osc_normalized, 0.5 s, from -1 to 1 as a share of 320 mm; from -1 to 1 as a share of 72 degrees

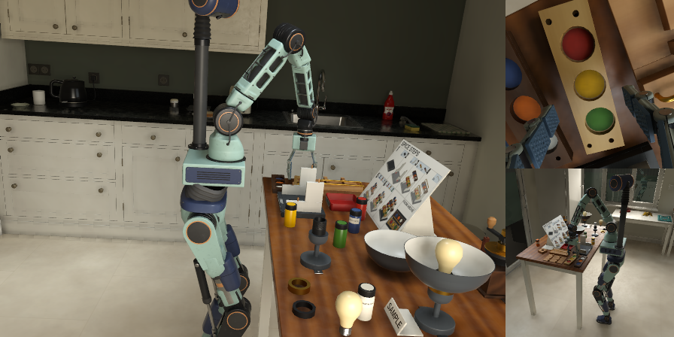R 354 206 57, 0 0 -100, 99 -17 0, 83. Base. Camera 41 -1599 624, 5 96 -29, 100 -4 6

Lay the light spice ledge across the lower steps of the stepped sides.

[0.000, 0.001, -0.031, 0.002, -0.005, 0.007, -0.21, 0.000, 0.000, 0.000]
